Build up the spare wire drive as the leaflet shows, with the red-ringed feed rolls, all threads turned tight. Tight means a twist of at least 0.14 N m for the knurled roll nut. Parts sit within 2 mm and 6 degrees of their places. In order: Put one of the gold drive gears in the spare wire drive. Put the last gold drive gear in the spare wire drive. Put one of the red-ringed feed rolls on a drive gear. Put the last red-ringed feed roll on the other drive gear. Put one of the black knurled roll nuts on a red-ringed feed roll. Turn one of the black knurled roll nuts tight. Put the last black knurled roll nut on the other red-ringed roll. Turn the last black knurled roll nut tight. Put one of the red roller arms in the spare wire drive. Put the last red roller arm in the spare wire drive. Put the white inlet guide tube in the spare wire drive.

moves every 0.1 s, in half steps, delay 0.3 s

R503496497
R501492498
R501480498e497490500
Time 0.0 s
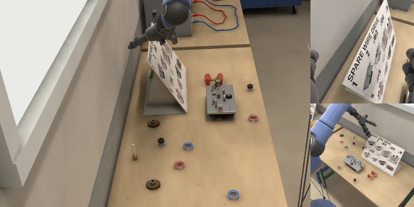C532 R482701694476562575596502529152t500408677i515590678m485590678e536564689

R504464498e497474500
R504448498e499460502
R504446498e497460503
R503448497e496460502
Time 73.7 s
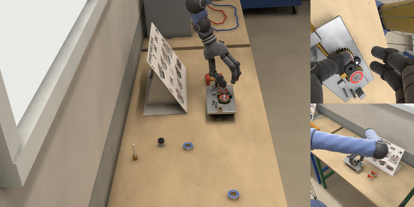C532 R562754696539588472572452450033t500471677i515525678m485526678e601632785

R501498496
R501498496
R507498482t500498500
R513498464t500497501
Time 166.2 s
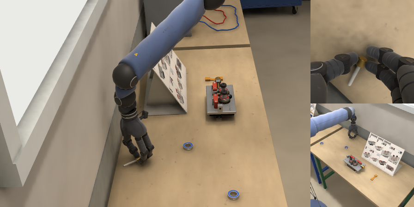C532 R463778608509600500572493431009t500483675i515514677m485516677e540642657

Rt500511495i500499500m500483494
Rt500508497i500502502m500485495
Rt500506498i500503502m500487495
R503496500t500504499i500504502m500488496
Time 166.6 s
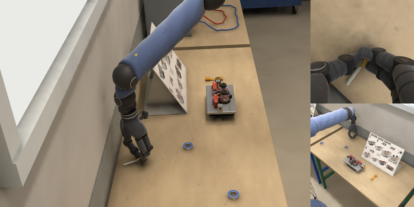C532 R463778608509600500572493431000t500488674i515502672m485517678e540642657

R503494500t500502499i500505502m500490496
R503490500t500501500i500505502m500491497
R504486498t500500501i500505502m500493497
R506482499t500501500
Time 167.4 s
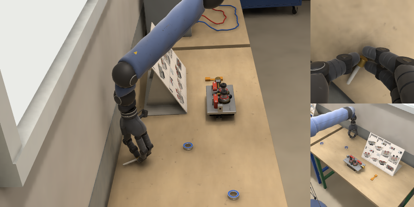C532 R463776608509600500572493431006t500484677i515510676m485515678e539640659

Rt500503499m500495499
Ri500499501
R506496499
R507490501500502500500
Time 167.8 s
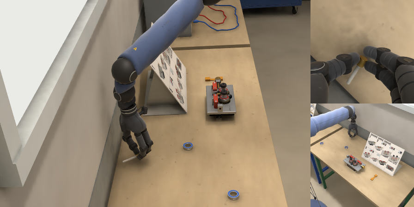C532 R463773608509600500572493431007t500484676i515511677m485515678e539639659

R512480502500506500500t500502499i500501500m500496499
R525464507502516501500m500497499
R543446514502528501500t500501500i500502500
R561430523504542501500e496460594
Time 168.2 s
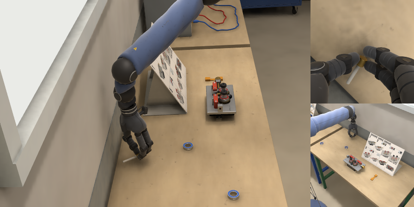C532 R463772608509600500571493430006t500484676i515510677m485515678e539638662

R578426527504552501500t500501500m500498499e502462607
R591436530506560502500i500501500e511478611
R597452532506566502500e517496606
R600472532503570503500i500502501m500501501e521512599
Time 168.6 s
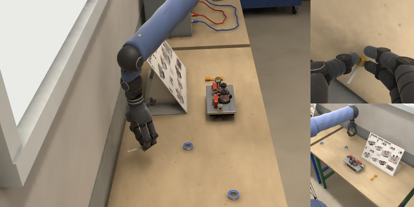C532 R473761612507600500553496415008t500483677i515512677m485515678e538629684

R602486533503572503500m500501501e524520591
R603494534504572501500
R603494534502570501500i500501500e524508573
R603496534502570501500e521486566
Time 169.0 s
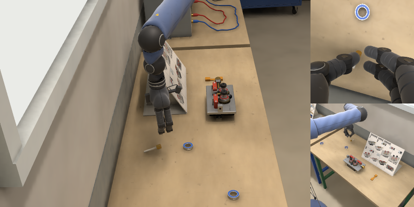C532 R492753618503600500508500400007t500484677i515513678m485514678e543629706

R605496535502572501500e516468551
R603496534502572501500e518482551
R603496534500570503500e525504556
R601498535500568503500e523498552
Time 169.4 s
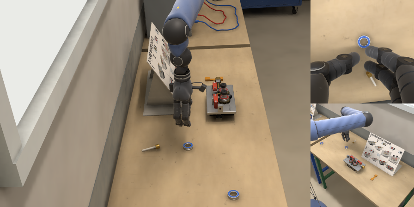C532 R514752626500600501458501409008t500484677i515514678m485515679e547627720

R595500532500566503500e517488539
R578506524500554503500e513496528
R559512516499540502500e514514524
R535514508500524500500
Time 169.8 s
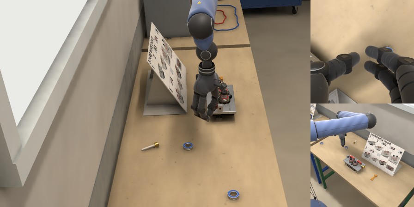C532 R534752633497600501419498441008t500484677i515515678m485515679e551625730

R516514503
R506520499501502498500
R504526498
R501528498
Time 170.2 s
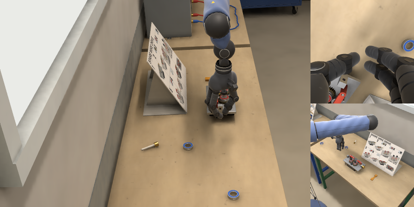C532 R545754637495600502407496463008t500484677i515515678m485514679e553627733

R501524498
R504518498
R504510498
R501504498
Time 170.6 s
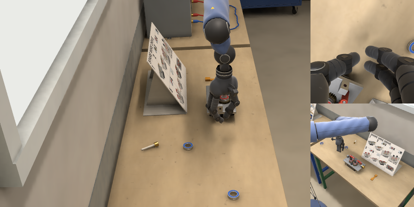C532 R545760637496600502407497464008t500484677i515515678m485514679e553631732

hold
hold
hold
hold
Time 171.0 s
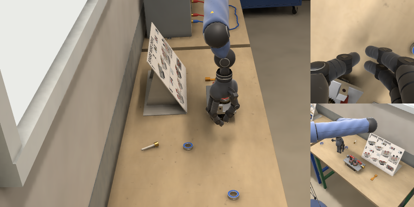C532 R545763637496600502407497464008t500484677i515515678m485514679e553633732

R503492497t500496500i500504500m500504500
R501486498t500489500i500510500m500511500
R497476497500496500500i500510500
R490470497500488500500e499476504
R474468494501474498500e494468495
R455470492503460497500e490466490
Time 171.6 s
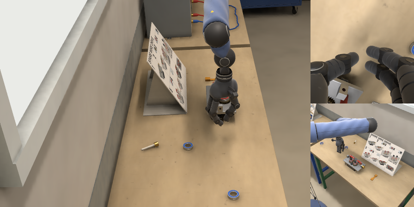C532 R545761637496600502407497463020t500478677i515520678m485520678e553631733

R439480490501448496500e490472484
R429488489501438496500
R423494490501432496500
R422498489501432496500
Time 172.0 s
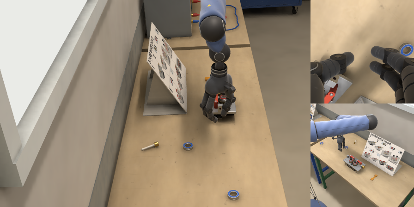C532 R538755636497600502417499444029t500473677i515525678m485525679e551624730

R421496490501432496500e481478459
R421496490499430494500e481478457
R422496489498430496500e481478454
R425498488498430496500
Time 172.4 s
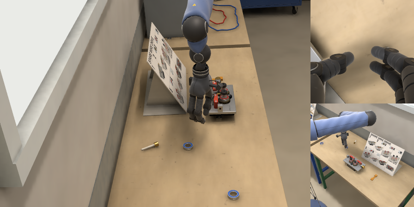C532 R521755634501600502453502412029t500473677i515525678m485525679e547620723

R423494490498432496500
R425500488498430496500
R422508489497430497500e478488431
R422518489495432496500
